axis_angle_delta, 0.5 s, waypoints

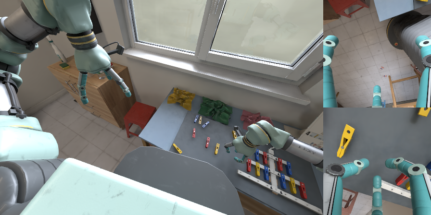R 394 -308 61, -1 -4 -100, -19 -98 4, 35, tips 0 -26 147, 22 13 146, -22 13 147. L 340 300 419, 0 0 -100, 0 -100 0, 142, tips 0 82 147, 71 -41 147, -71 -41 147. Base. Camera 100 22 679, 62 18 -76, 28 -96 0

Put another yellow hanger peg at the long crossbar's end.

right position: 0.8 7.0 -1.7; rotation: 0.98 -0.18 -0.09 4.6; gripper: 3.6; thumb: 0.0 0.0 0.0; index: 0.0 0.0 0.0; middle: 0.0 0.0 0.0
left position: -0.1 0.0 0.0
